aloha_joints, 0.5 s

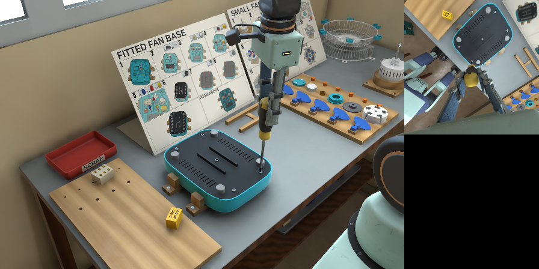R joints 19 7 -2 124 1 49 -82, 370 -130 1017, 0 0 -100, 87 -49 0, 31. Torso joints 371. Base. Camera -25 461 1469, 57 -57 -59, -71 -70 -1
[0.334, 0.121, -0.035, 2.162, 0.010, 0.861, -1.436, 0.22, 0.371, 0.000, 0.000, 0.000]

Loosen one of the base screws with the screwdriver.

[0.352, 0.106, -0.010, 2.155, -0.004, 0.875, -1.731, 0.16, 0.371, 0.000, 0.000, 0.000]
